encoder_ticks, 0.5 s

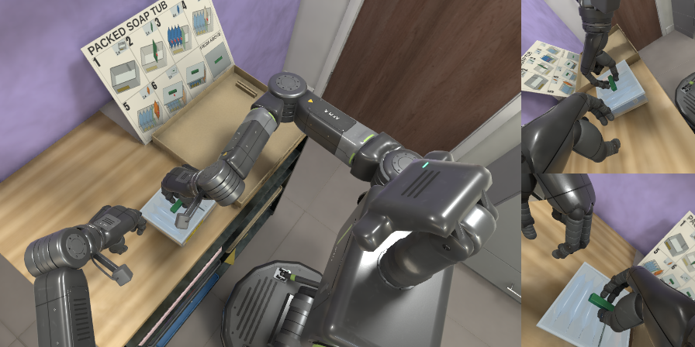R joints 84 25 -82 116 45 -100 93, 462 -35 920, 1 3 -100, 99 -14 1, 17, tips 15 30 125, 24 62 126, 6 62 125, -10 43 56, -22 41 51. L joints 92 39 -83 87 114 -68 -47, 503 105 946, 0 0 -100, 1 100 0, 31, tips 15 -24 124, 24 -70 125, 6 -70 125, -10 -40 66, -21 -39 60. Torso joints 251. Base. Camera 232 237 1733, 9 -47 -88, -90 -42 13
3005,2327,1119,3367,2564,913,3104,17,15,30,125,24,62,126,6,62,125,-10,43,56,-22,41,51,3090,2497,1101,3038,3342,1270,1512,31,15,-24,124,24,-70,125,6,-70,125,-10,-40,66,-21,-39,60,251,0,0,2048

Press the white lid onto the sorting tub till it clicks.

3071,2357,1167,3407,2654,871,3094,28,15,24,125,24,68,126,6,68,125,-10,40,65,-22,40,57,3090,2497,1100,3038,3342,1270,1512,32,15,-24,124,24,-70,125,6,-70,125,-10,-40,66,-21,-39,59,251,0,0,2048
